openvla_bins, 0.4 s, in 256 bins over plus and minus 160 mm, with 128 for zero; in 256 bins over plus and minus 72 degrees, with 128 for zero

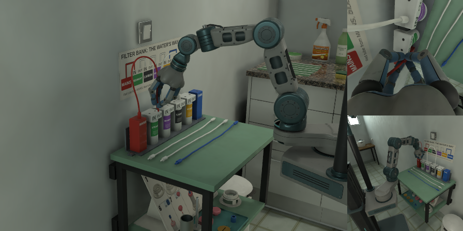R -59 -52 1686, -44 79 42, 32 57 -75, 8, tips 0 -13 157, 12 0 157, 0 14 158, -15 0 157. Camera 719, 1 -94 -34

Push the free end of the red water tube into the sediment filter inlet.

111 129 136 128 128 129 0 128 128 128 128 128 128 128 128 128 128 128 128
